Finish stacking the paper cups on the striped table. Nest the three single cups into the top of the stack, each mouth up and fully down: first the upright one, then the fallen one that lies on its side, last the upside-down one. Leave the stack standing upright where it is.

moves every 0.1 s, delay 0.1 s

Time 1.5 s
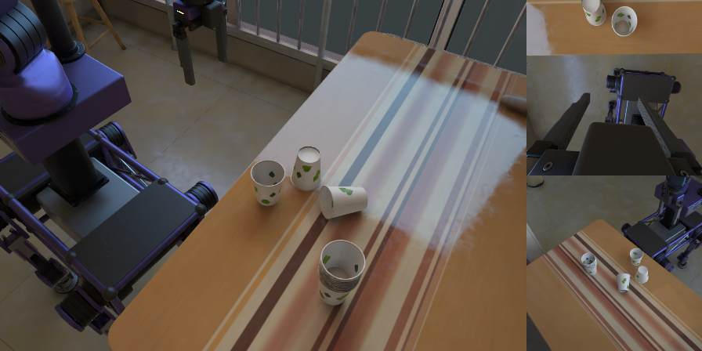C550 R472619414500600500438500422080e395514419

hold
R503504497499499498500
R507509492498497495500
R513519484497493491500
R520529475495490487500
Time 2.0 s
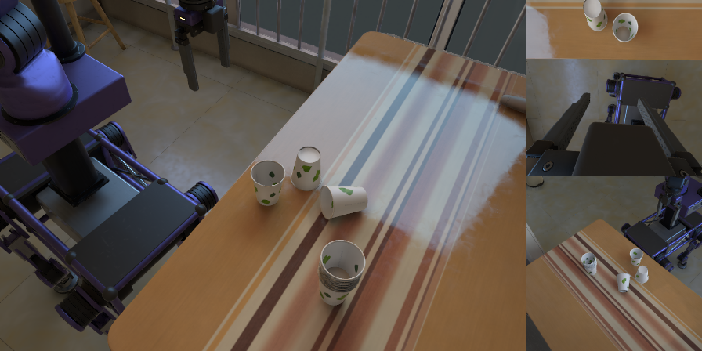C550 R475621411505600498441502420080e395514419

R527539466492487483500
R533545461490484479500
R533546462489484479500
R530541469490487481500
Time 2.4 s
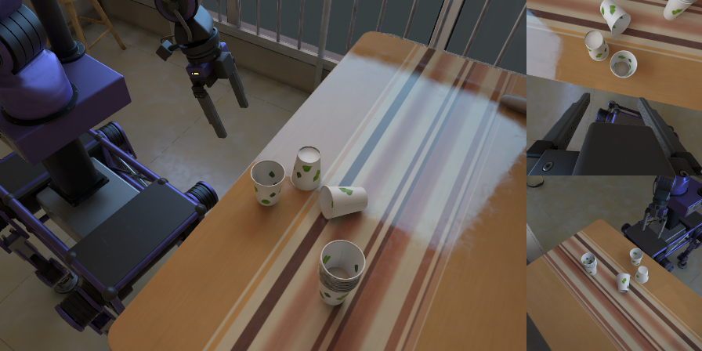C550 R488642394536593489462503408080e408517413

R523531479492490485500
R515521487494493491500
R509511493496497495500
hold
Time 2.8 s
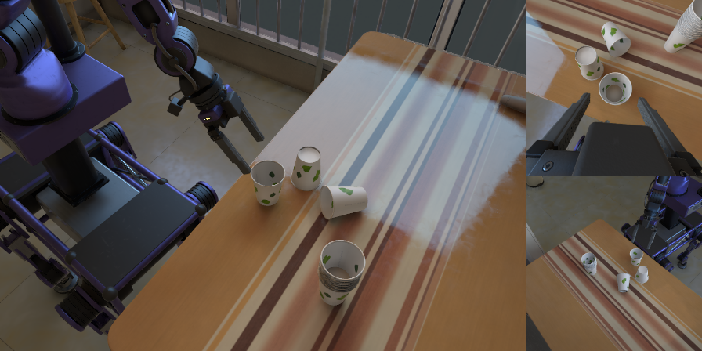C550 R495651388550586486472500404080e419522413

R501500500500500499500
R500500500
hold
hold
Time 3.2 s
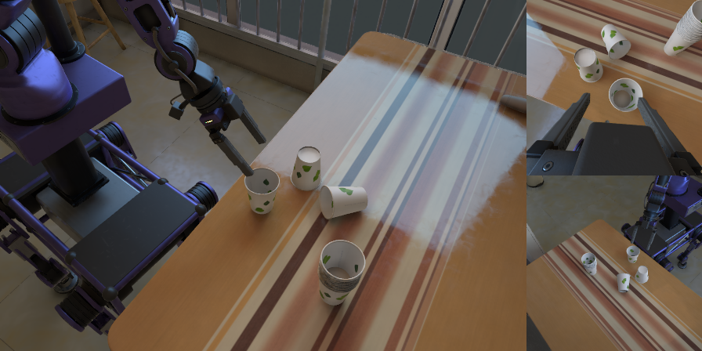C550 R496652388551585485473500404080e421522414

hold
R497498496500501502500
R495496490501502503500
R491494482502504505500
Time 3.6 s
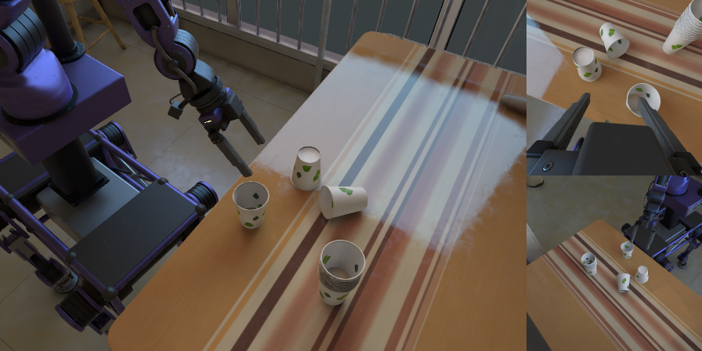C550 R495651387549586485471500404080e420522413

R488493476503506507500
R488495475503507508500
R490499477503506508500
R494504484502504506500
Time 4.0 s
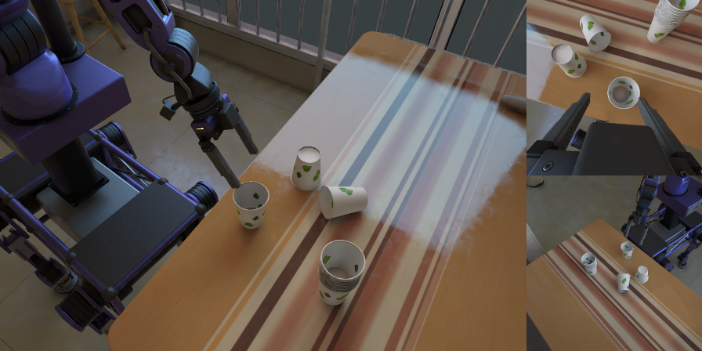C550 R490649377539591485463500407080e414521404

R498506490501503503500
R500504496
hold
hold
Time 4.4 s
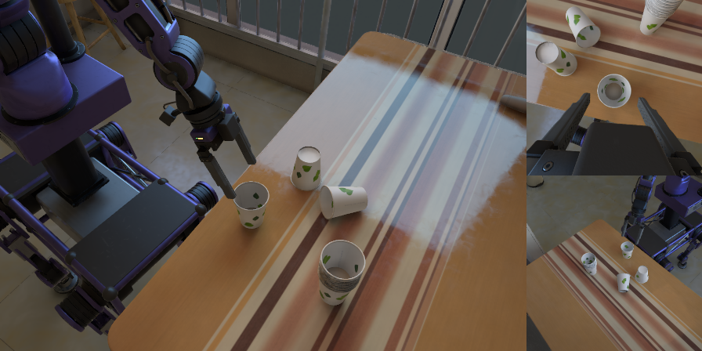C550 R489651373535593485460500409080e415522400

hold
R502505499
R504511499
R507517498500500501500
R508521497
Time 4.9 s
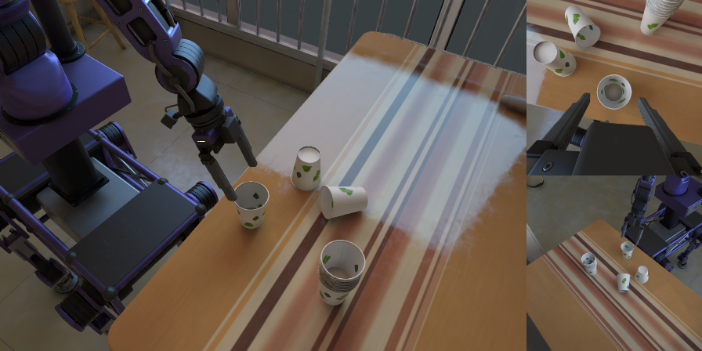C550 R490653373535593485460500408080e418524399

R508521496
R507519497500500500497
R506514497
R504509499500500500497
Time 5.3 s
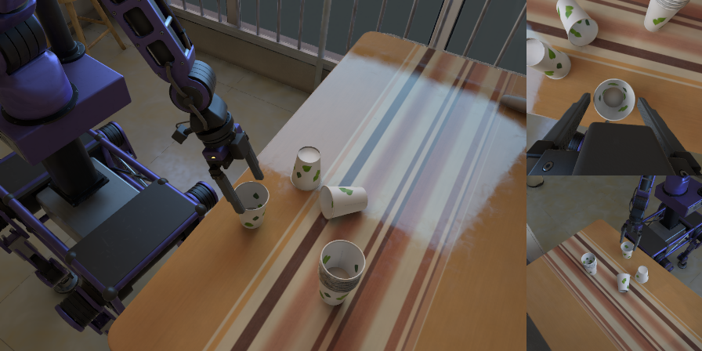C550 R493662371534593485460500408077e426529397

R502504499
R501503500500500499497
hold
hold
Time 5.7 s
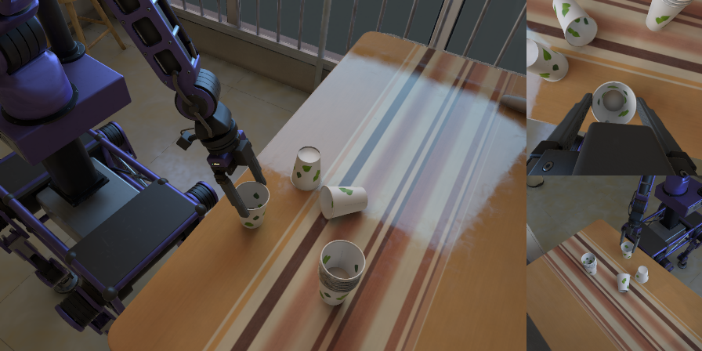C550 R494664371534593485460500408073e429531397

R500501500500500501497
hold
hold
R501494499500500500497
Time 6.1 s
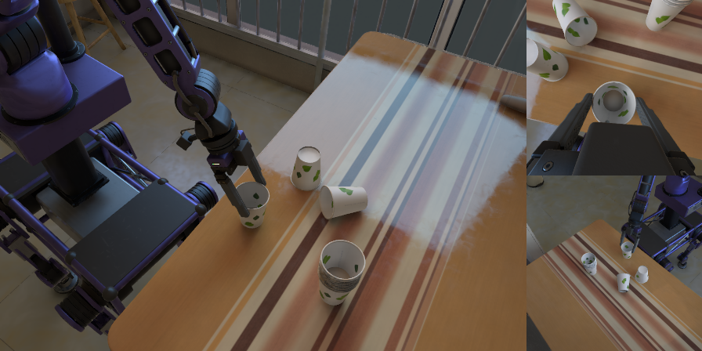C550 R494664371534593485460500408071e429531397

R503484497500501500500
R507470492500502500500
R512459486500503500500
R520452478500504500497
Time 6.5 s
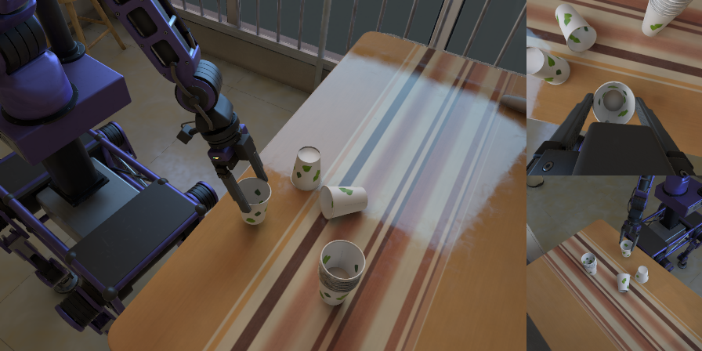C550 R496658369534593484458500409069e424528397

R527450472500504500500
R533455465500504500500
R537464460500504500500
R542474456500503499497
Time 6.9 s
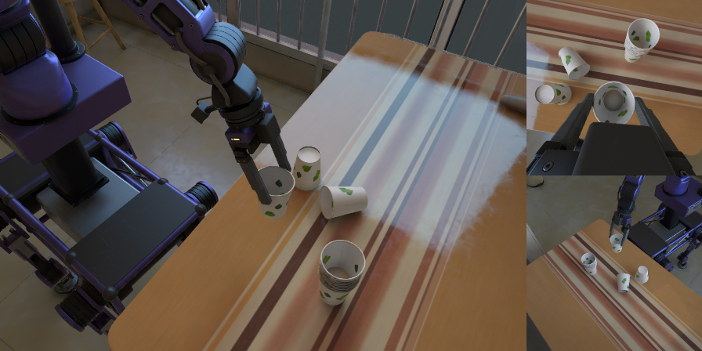C550 R507637357533593482453500412067e419526393

R544481454500503499500
R540489456
R535494462
R526497473499501499500
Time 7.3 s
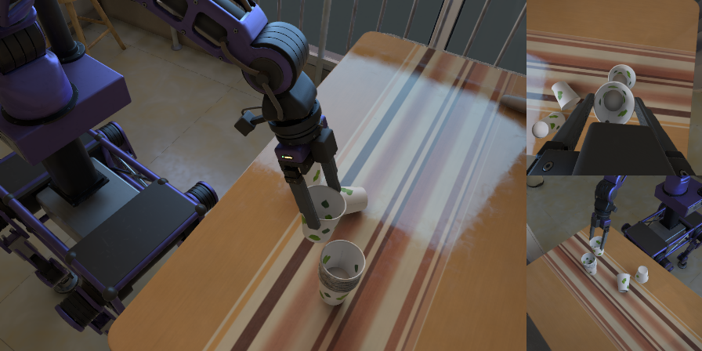C550 R525628338532593482449500414066e430538383

R516499484499501499497
R508499492
hold
hold
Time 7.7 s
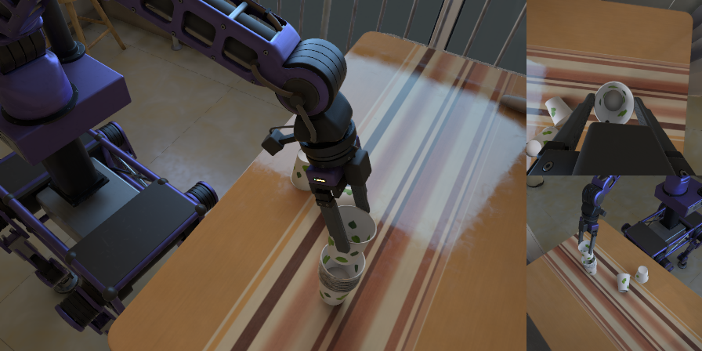C550 R533628329532593481449500414064e436546379

hold
R500504500
R500510499500500499497
R501520499
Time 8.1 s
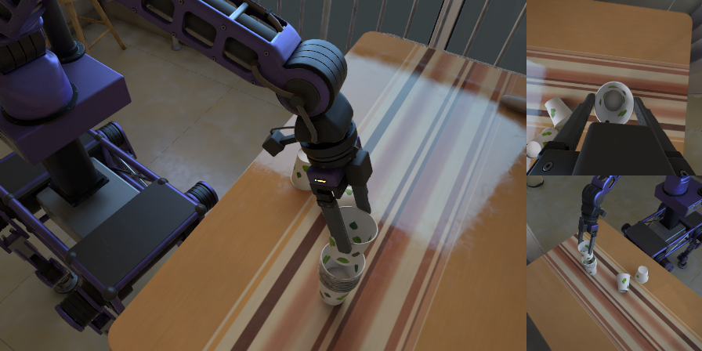C550 R533629329532593481449500414064e436546378

R500527499
R500530500500500499500
R500529500
R500526499
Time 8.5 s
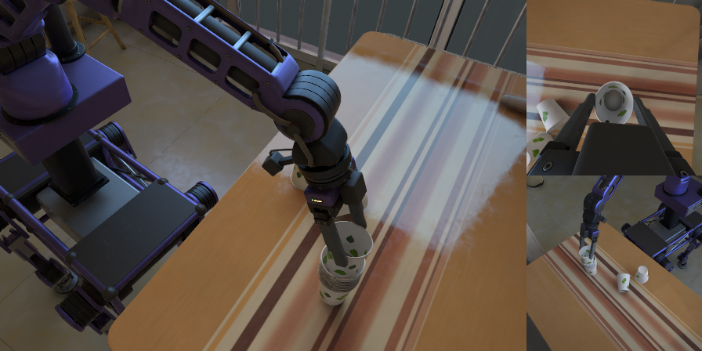C550 R533639329533592481449501414063e438549377

R500520499
R500513500
R500508501500500500518
hold
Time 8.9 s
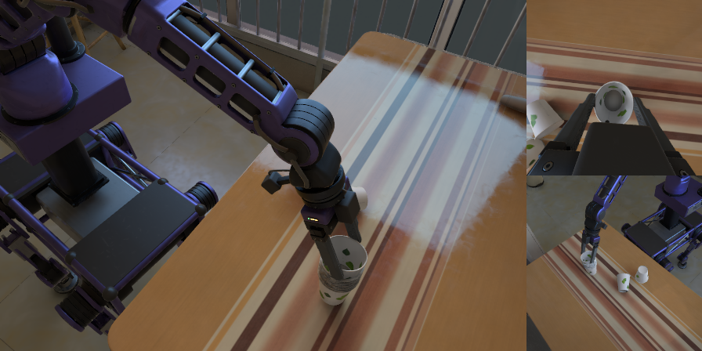C550 R533648329534592481449501414062e440552376

R500501500
hold
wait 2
R499494504500499501500
R497489509500496501500
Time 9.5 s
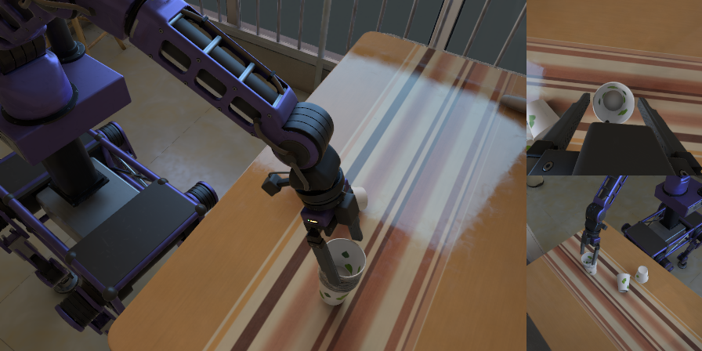C550 R533649329534592481449501414080e440553376

R494485522500490502500
R492487534500485504500
R493495548500479504500
R493507556501476504500
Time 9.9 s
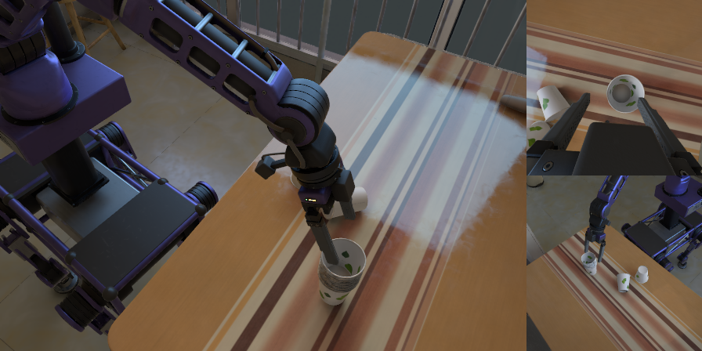C550 R531643338533593485461499408080e436547378

R495519558501474504500
R499529557501474504500
R501534548501476503500e510515493
R502532537501480502500
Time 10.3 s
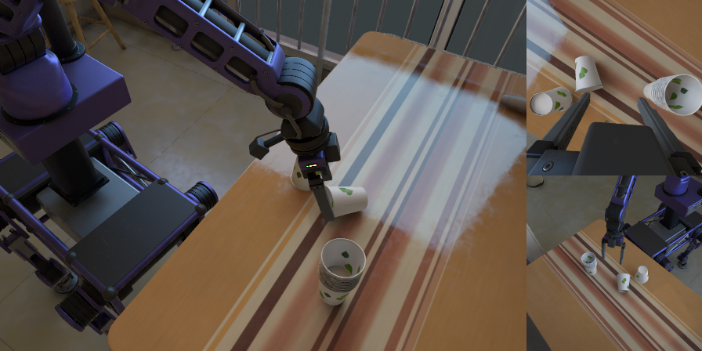C550 R529651363530595498499499400080e436545380

R502525523501485501500
R502516514501491500500
R501507505
R501502501500499500500
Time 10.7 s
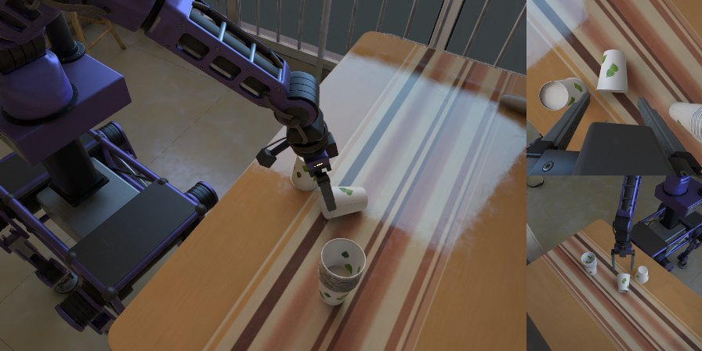C550 R530662374528596506522500402080e439551377

hold
hold
R501505500
R503511501
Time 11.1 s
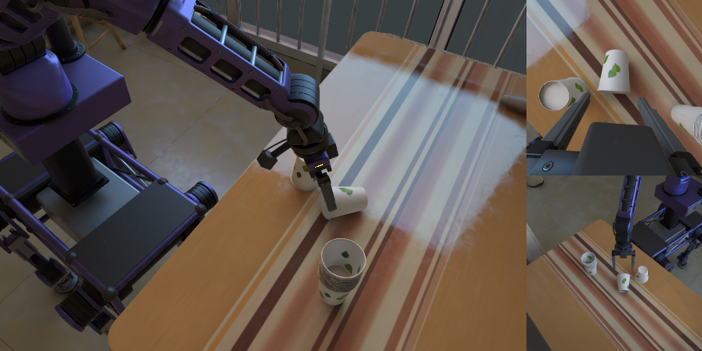C550 R530662375528596507523500403080e440552377

R505518502
R506523502
R507523501
R506520501500500500497
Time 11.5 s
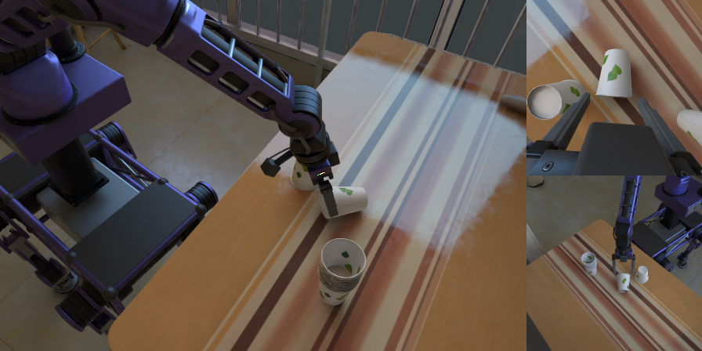C550 R532670375528596507523500403080e443557377

R504515501
R503510501500500500497
R502505501
R501503500500500500497
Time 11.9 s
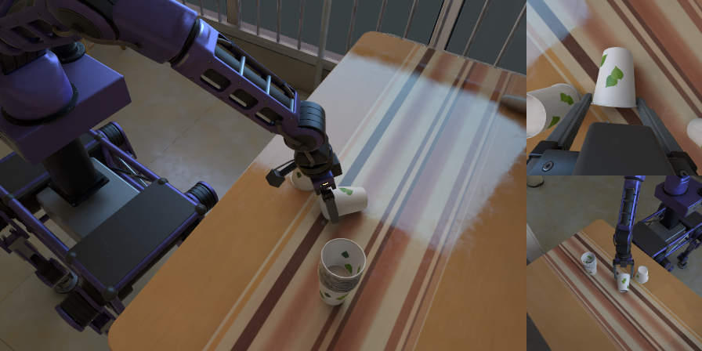C550 R534677376528596507523500403074e447562376

hold
hold
R500496499498498499497
R500490498496496498500
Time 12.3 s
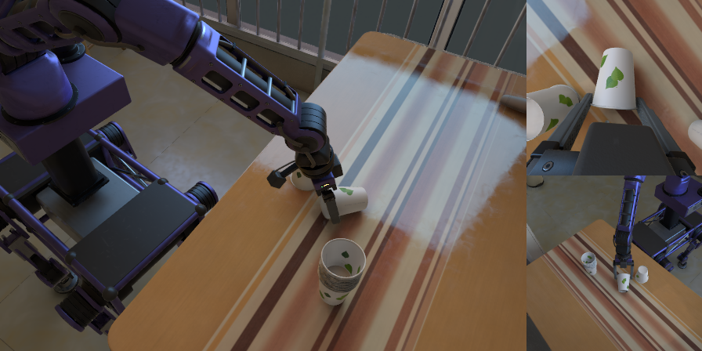C550 R534677376528596507523500403072e447562376

R500480497491491497500
R500474495486485497497
R501469493481480496500
R501466490477477496500
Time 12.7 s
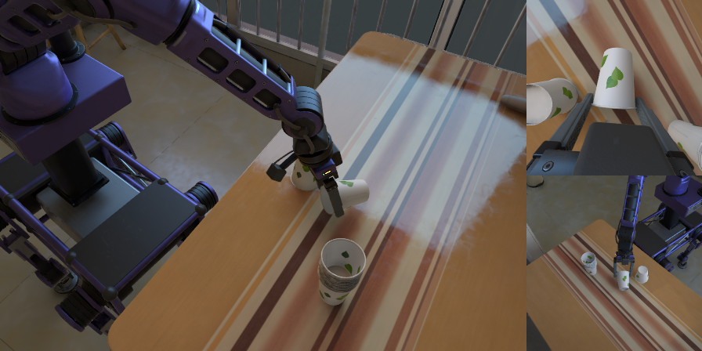C550 R534669374531595498536487408069e445555381

R501464488474475498497
R501465486474475499500
R501466484473476501500
R500466482472477503500
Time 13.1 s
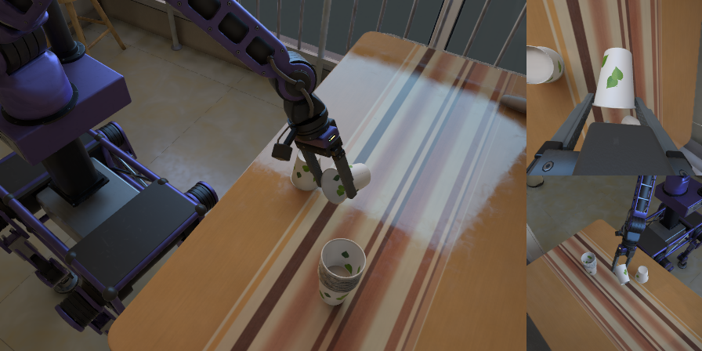C550 R535654369539589477565455438067e441543392

R501466480472478504497
R500468477472479506500
R499471476471480508500
R499472474470481509500
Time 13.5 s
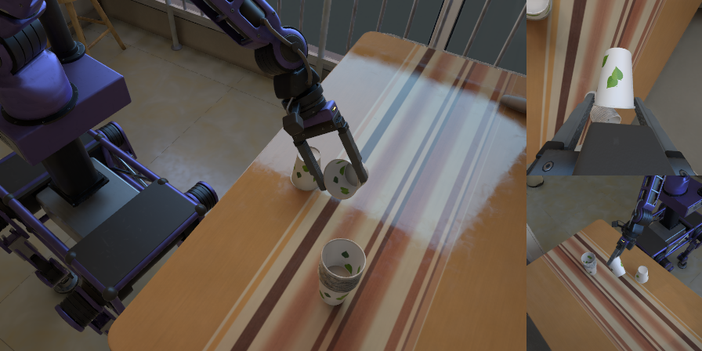C550 R535639360546578456582444486065e438536403

R499475472470482510497e500497512
R500479470470484511500
R499483465470486513500
R499488464471487513500
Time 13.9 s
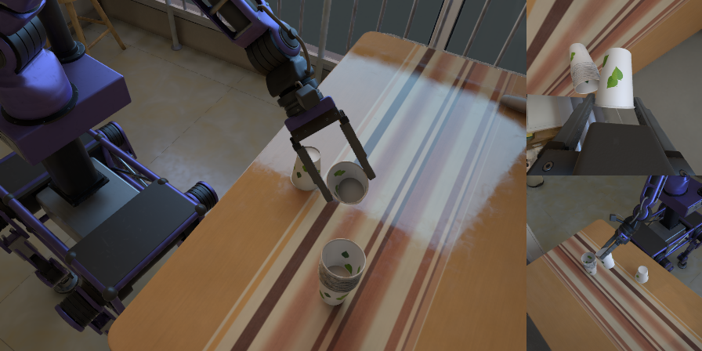C550 R534628348549561438587462532064e437534409

R499493463475490512500
R499497466481493510497
R499500473488496506500
R499501480494498503500
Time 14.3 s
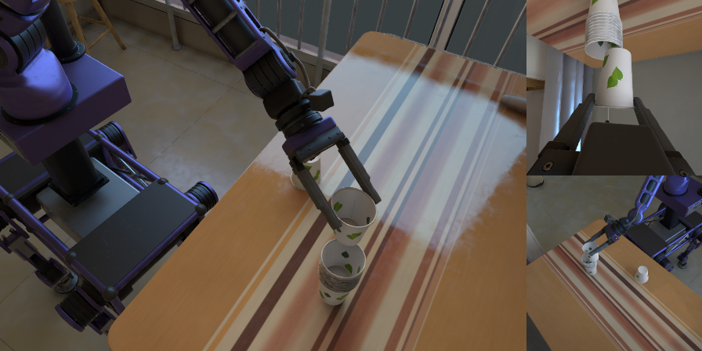C550 R534625332550545426584495554063e442538408

R500501490497499501500
hold
hold
hold
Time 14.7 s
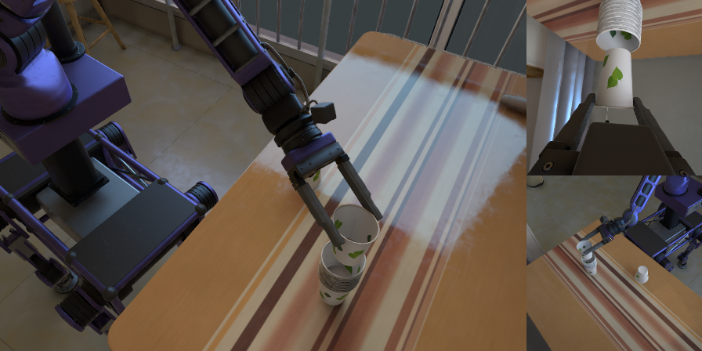C550 R534625327550542425583501556062e443540407

R499504500501500500500
R498510500
R499520500
R500527500501500500500
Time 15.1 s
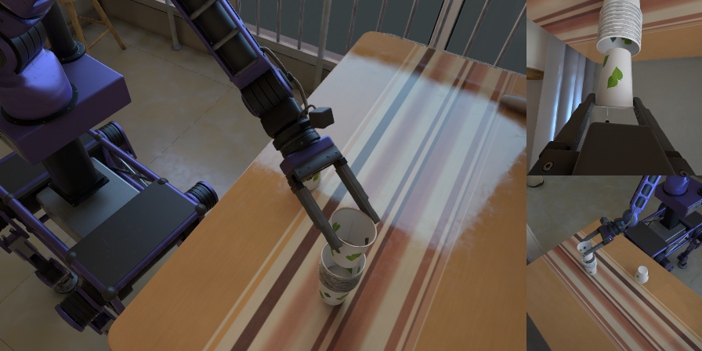C550 R533628327550543425583500556062e444541406

R500529500
R499528499
R500525500
R500519500
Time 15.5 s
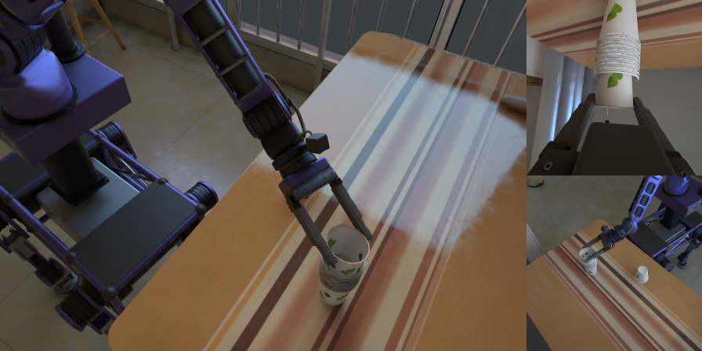C550 R533641327550543425583500556062e449547403

R500513501
R500509500500500500518
hold
hold
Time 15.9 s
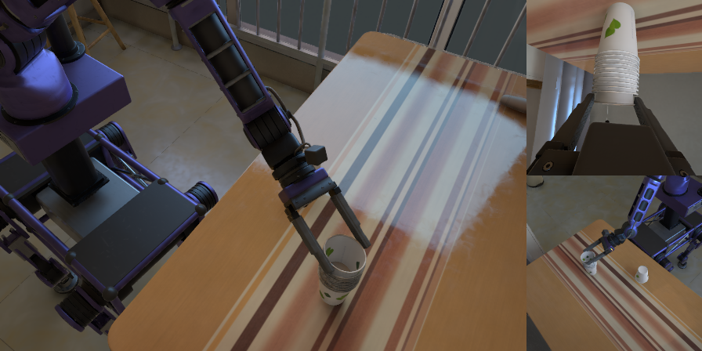C550 R533646327550543425583500556073e451551402

hold
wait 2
R497497506
R493494513500499500500
R488492526499497499500
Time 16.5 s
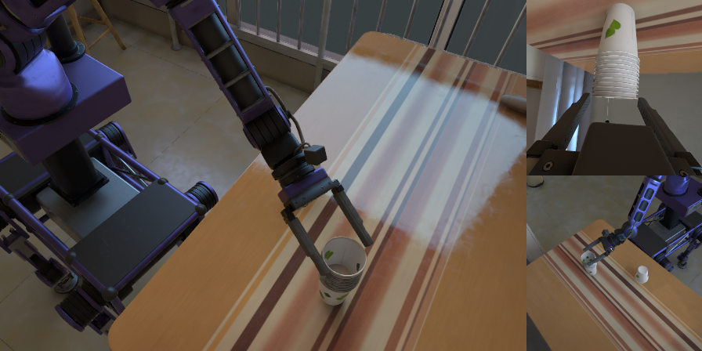C550 R532646328550543425583500556080e451550403

R484493537499496499500
R480496548498495498500
R478501555497494498500
R479508559497493498500
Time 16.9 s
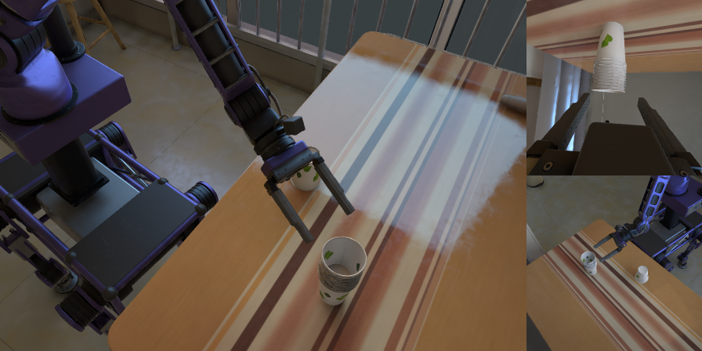C550 R526643343556541428580499561080e446543408

R480513558498494498500
R480518559498494498500
R482520558498494498500
R484524557498494498500
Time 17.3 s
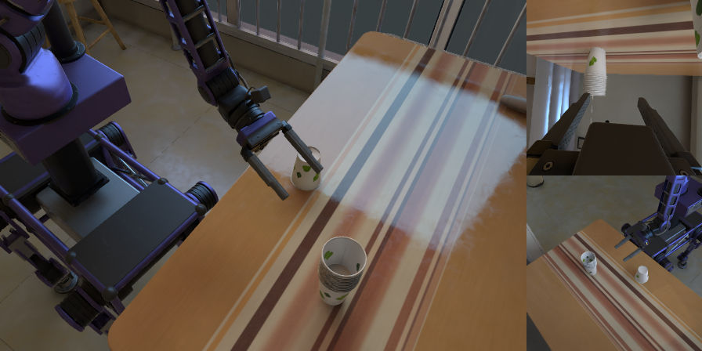C550 R516649373565536433572499569080e448543420

R486526556497494497500
R489530555497494498500
R494532550498495498500
R501531538499496498500
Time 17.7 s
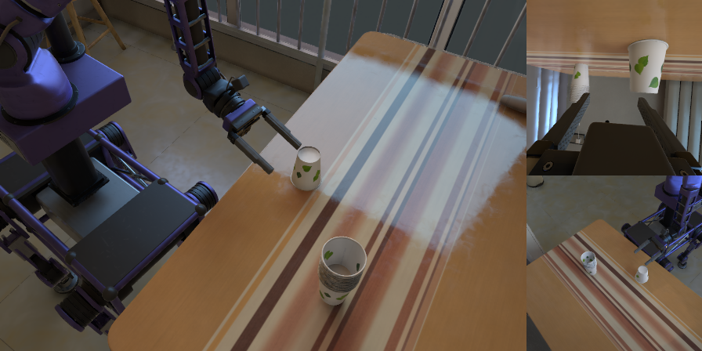C550 R511659395571531437566500575080e454552430

R506529528499497499500
R508521515
R508513506
R505506501
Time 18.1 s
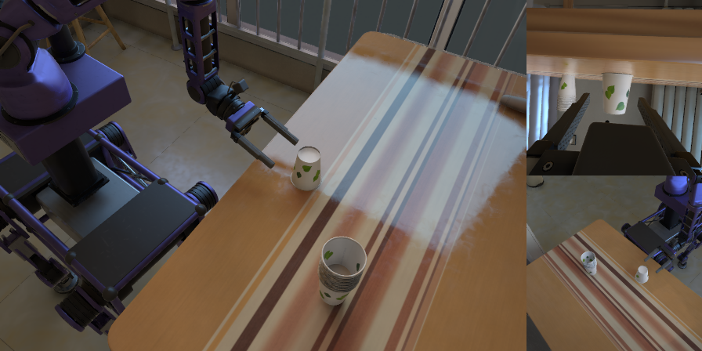C550 R512671407574529440563500578080e460565438

R502503500
hold
hold
R504502496
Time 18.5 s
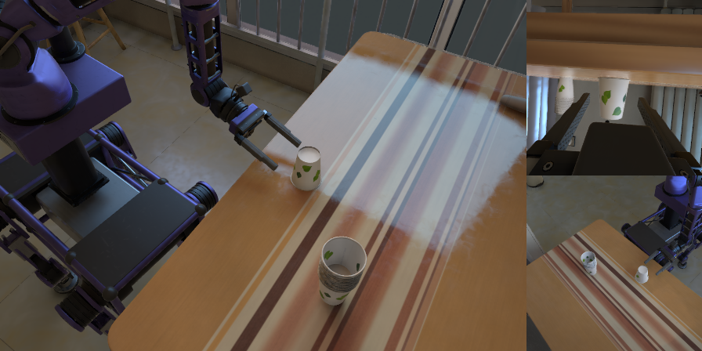C550 R514673407574529440563500578080e461567438

R510505491
R516508486
R520510483499500500497
R520511483
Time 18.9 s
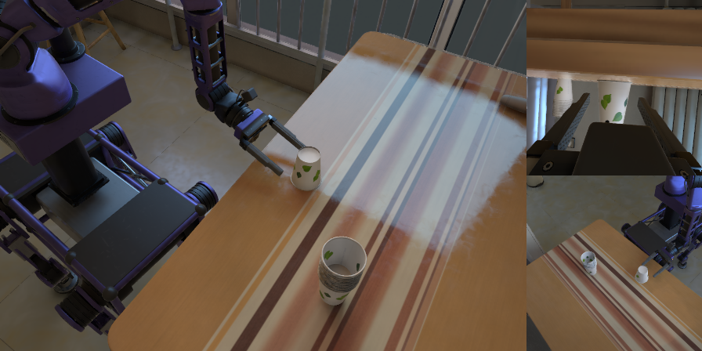C550 R518675404574529440563500578080e462569436

R518509485500500500497
R513507490
R509505493500499500497
R505503496
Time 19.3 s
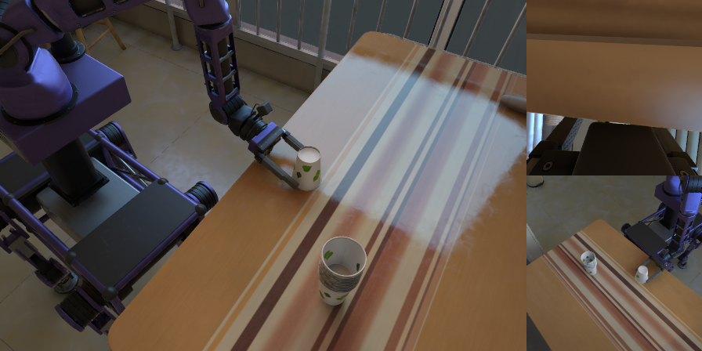C550 R526679397574529440563500578071e465574432

R503501498500500500497
hold
R500500500500500500497
hold
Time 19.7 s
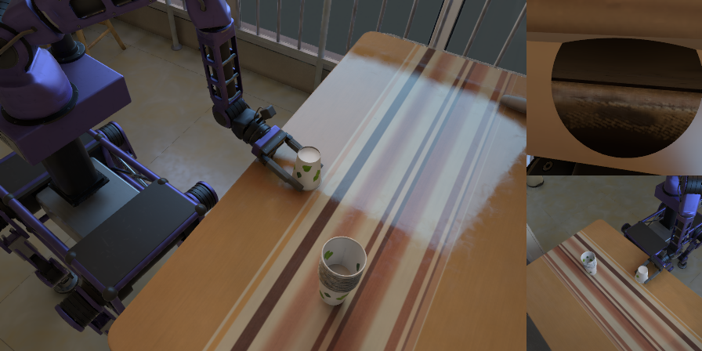C550 R527680396575529440563500578067e465575432

hold
R500496499499499501497
R500490499496499503500
R500483498490497505500
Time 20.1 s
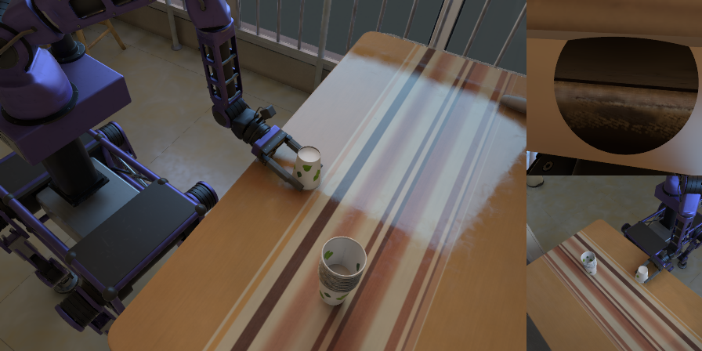C550 R527679396575529440562501578065e465574432

R501478497484494508497
R501474496477493511500
R501473495473492514500
R501473493471492515497
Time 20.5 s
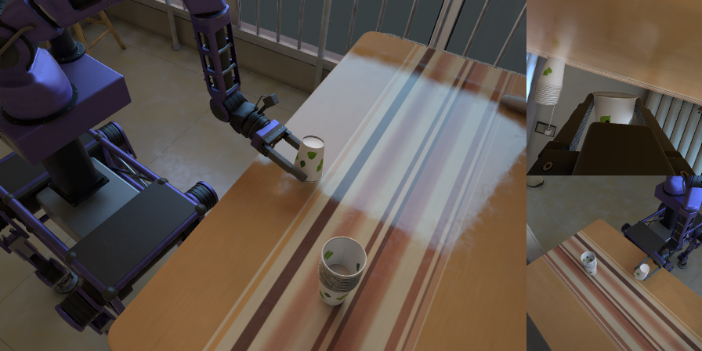C550 R527670395576524440555527579063e462568436

R501472491470492515500
R502473490469493515500
R502473488469494514500
R502473487469495514497
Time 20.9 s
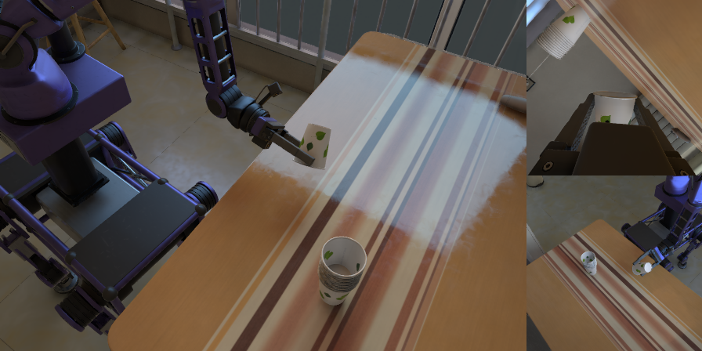C550 R528658391579515440534570562061e458563443

R501473485469496514500
R502473483469497514500
R502474482468497515500
R502475480468498515500
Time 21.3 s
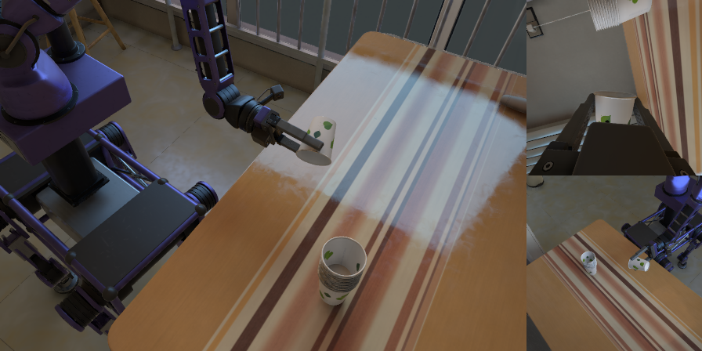C550 R529646385581505441512596524060e455562448

R503476479469499514497
R503477477469500513500
R503478476468501513500
R503480474468501513500
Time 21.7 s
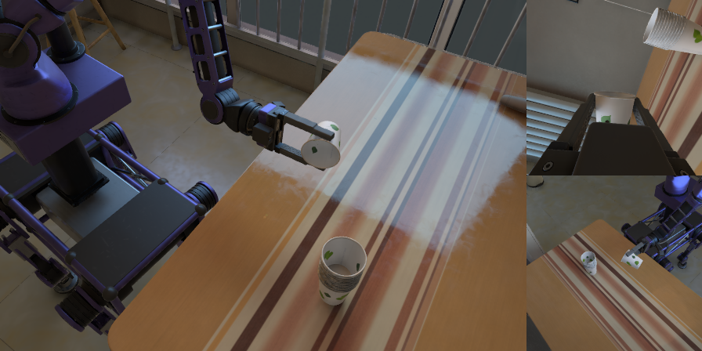C550 R530635375582495443490597477059e455563452

R503482472469502513500
R503484470469503513500e509521499
R503486469469504513500e511525497
R503488466468505512497e513531496
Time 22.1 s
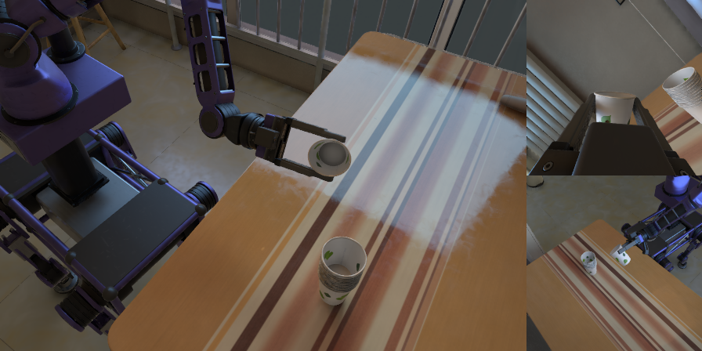C550 R531626361583484446468566432058e459574453

R503490465468506512500
R504493461471506511500
R504496457473506510500
R504500457479505508500
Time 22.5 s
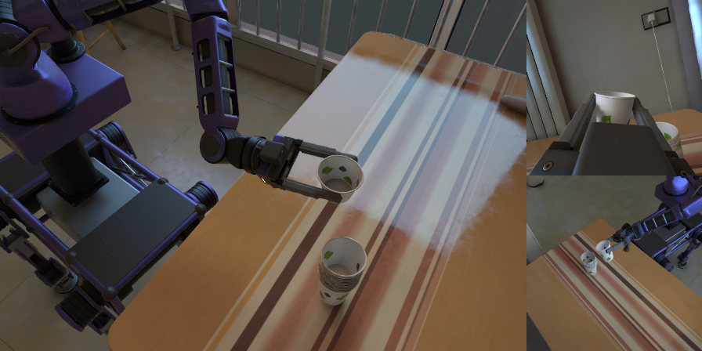C550 R533622347582476449455527415057e464586450

R504501460485504506500
R503502468491502503500
R502502480496501501500
R501501491
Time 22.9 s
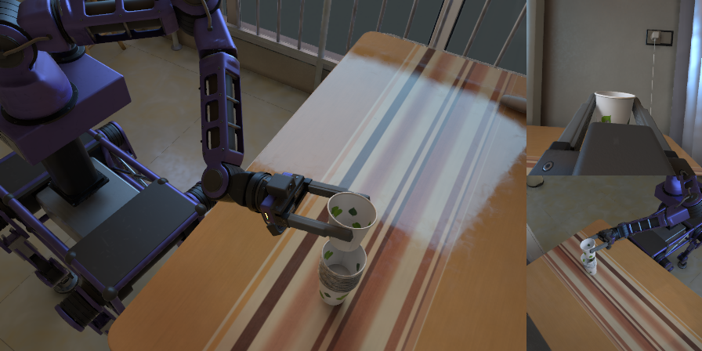C550 R535622329582471451449500414057e469600437

R500501498
hold
hold
R500504500499500499500
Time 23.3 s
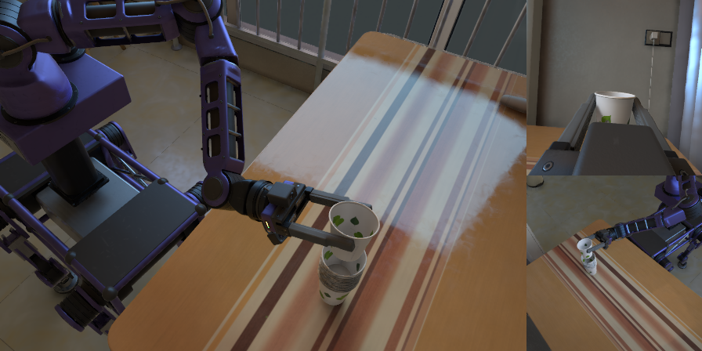C550 R535623328582471451448500414057e469600436

R500511499499500497500
R499522499499500497500
R499529500498500497500e501522489
R500529500
